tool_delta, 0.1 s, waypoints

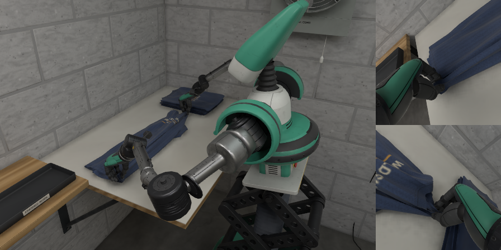R -6 735 1538, 2 100 -1, -89 2 46, 2, tips 15 34 125, 21 49 125, 3 52 126, -13 47 121, -28 50 110. L -259 732 946, 1 100 3, 88 0 -47, 0, tips 17 -41 124, 21 -56 126, 5 -53 126, -13 -47 122, -28 -49 109. Base. Camera 1563, 1 47 88, 100 -1 0

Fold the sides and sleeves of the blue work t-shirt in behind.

R501502504500500500498t504533485i498481491m502490494r500501501l500501500 L499500500501500500500t503463478i498524488m500511493r500500500l500500500 B500500500
